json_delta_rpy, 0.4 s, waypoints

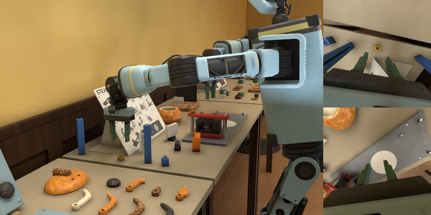R 393 -249 999, 1 0 -100, -35 -94 -1, 37. L 572 380 942, -1 0 -100, 100 -1 -1, 50. Base. Camera -127 1586 1376, 39 -89 -22, -92 -39 -2

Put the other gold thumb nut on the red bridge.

{"right": {"position": {"x": -0.1, "y": -0.1, "z": 0.1}}, "left": {"position": {"x": -0.7, "y": 3.4, "z": -77.6}, "rotation": {"roll": 0.0, "pitch": -0.2, "yaw": 0.3}}, "base": {"forward": 0.1, "left": -0.3, "turn_left": 0.0}}
